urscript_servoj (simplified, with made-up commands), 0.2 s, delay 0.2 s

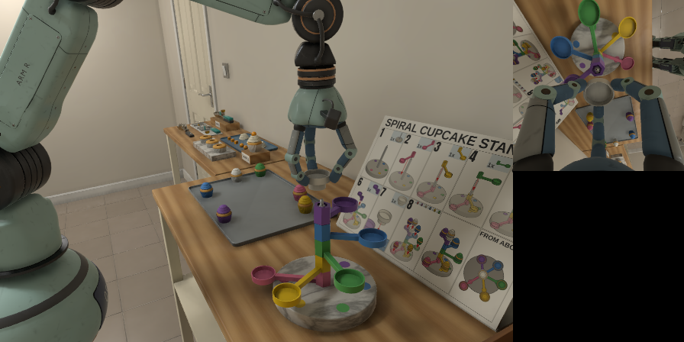R joints 29 27 81 4 69 -160, 483 -258 1120, 0 3 -100, -64 77 2, 43, tips 0 -28 146, 25 15 146, -26 15 146. Torso joints 314. Base. Camera 140 -759 1344, 39 86 -33, 90 -44 -8
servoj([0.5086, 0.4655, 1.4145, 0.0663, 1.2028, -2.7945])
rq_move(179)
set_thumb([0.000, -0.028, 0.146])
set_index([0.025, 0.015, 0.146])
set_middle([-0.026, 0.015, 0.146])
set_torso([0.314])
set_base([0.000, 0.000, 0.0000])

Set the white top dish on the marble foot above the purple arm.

servoj([0.5123, 0.4711, 1.4051, 0.0555, 1.2004, -2.8029])
rq_move(205)
set_thumb([0.000, -0.019, 0.144])
set_index([0.013, 0.008, 0.142])
set_middle([-0.015, 0.009, 0.142])
